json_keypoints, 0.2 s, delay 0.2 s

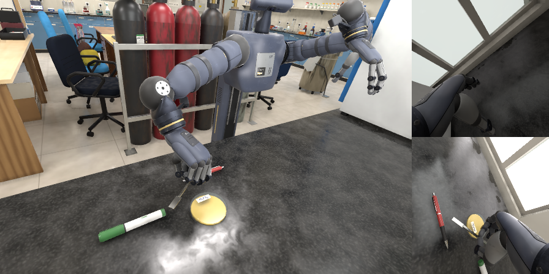R 556 -642 52, 12 -18 -98, 81 58 0, 0, tips 17 37 107, 19 53 108, 6 43 68, -9 41 61, -21 40 55. L 561 -61 243, 0 0 -100, -100 0 0, 96, tips 15 12 123, 21 -106 124, 4 -106 125, -13 -107 122, -28 -104 102. Camera 866 -823 409, -70 48 -53, 52 85 9
{"right": {"points": [541.6, -620.5, 168.7, 548.3, -647.8, 51.6, 564.6, -636.2, 51.5], "thumb": [17.3, 36.9, 106.7], "index": [18.9, 52.7, 108.2], "middle": [6.1, 43.4, 68.4], "ring": [-9.5, 41.1, 61.2], "little": [-21.0, 40.2, 55.3]}, "left": {"points": [561.0, -60.9, 362.7, 502.9, -60.8, 242.8, 618.9, -60.8, 242.7], "thumb": [15.0, 12.0, 123.1], "index": [21.1, -105.7, 124.2], "middle": [4.0, -106.2, 125.3], "ring": [-12.6, -106.9, 121.5], "little": [-28.2, -104.4, 102.2]}}

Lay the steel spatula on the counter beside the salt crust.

{"right": {"points": [565.5, -540.0, 167.5, 583.0, -561.3, 50.3, 592.9, -543.5, 50.3], "thumb": [18.2, 39.2, 105.3], "index": [19.1, 50.1, 106.8], "middle": [6.0, 43.4, 68.3], "ring": [-9.6, 41.2, 61.0], "little": [-20.6, 40.2, 55.3]}, "left": {"points": [560.9, -61.0, 362.7, 502.9, -61.1, 242.7, 618.9, -61.0, 242.7]}}
